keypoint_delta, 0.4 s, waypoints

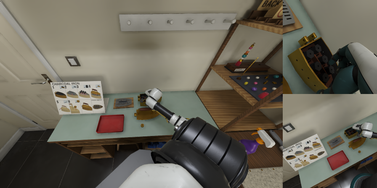R 71 647 569, 16 97 17, -41 -9 91, 43, tips 15 4 125, 15 80 126, 6 43 74, -10 40 66, -21 39 59. Base. Camera 761, 0 72 70, 100 0 0

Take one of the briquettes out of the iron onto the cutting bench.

R516531556526482567516484520t500514499i500490500m500500500r500500499l500500500 B500500500
